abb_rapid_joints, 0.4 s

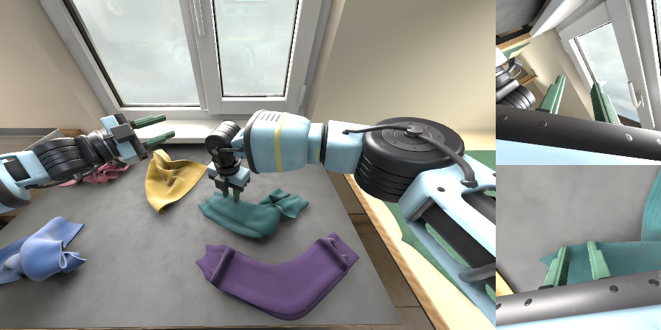R joints 129 -1 -104 69 -82 78 96, 559 53 181, 0 0 -100, -46 -89 0, 29. L joints 126 67 -100 106 -139 -12 -173, 640 222 380, 67 -74 -2, 59 51 62, 40. Torso joints 256. Base. Head 0 43. Camera 241 0 609, 73 0 -68, 0 -100 0
T_ROB_R: MoveAbsJ [129.2,-1.0,-104.3,68.8,-81.7,77.8,95.9], vmax, fine, tool0;
T_ROB_R: g_MoveTo 28.9;
T_ROB_L: MoveAbsJ [126.3,66.7,-99.8,105.9,-139.1,-11.9,-173.0], vmax, fine, tool0;
T_ROB_L: g_MoveTo 40.5;
Set_torso [256.2];
Set_base [0.0,0.0,0.0];
Set_head [-0.1,43.0];

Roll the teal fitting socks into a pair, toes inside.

T_ROB_R: MoveAbsJ [129.0,-1.1,-104.4,68.7,-81.9,77.6,96.0], vmax, fine, tool0;
T_ROB_R: g_MoveTo 20.7;
T_ROB_L: MoveAbsJ [126.3,66.7,-99.9,105.9,-139.1,-11.9,-172.9], vmax, fine, tool0;
Set_base [-0.1,0.1,0.0];
